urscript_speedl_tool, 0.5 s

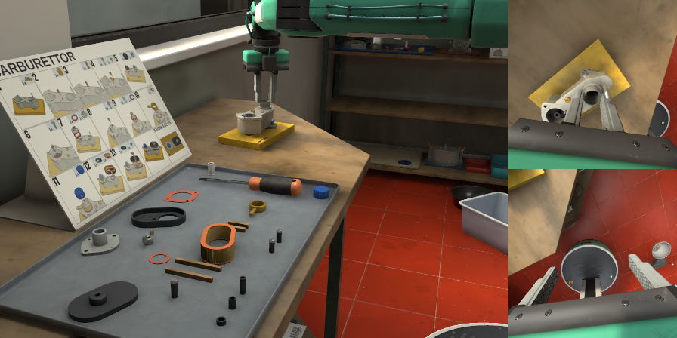R 337 145 1360, 0 100 0, 60 0 80, 110. L 32 304 1374, 0 100 1, 97 0 23, 26. Base. Camera 404, 0 34 94, 100 -1 0

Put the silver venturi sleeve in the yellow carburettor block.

speedl(in_tool([0.000, 0.000, 0.000, 0.00, 0.00, 0.00]), a=5) # right
rq_move(0) # right
speedl(in_tool([0.002, 0.000, 0.021, 0.00, 0.00, 0.00]), a=5) # left
rq_move(171) # left
set_base([0.000, 0.000, 0.000])
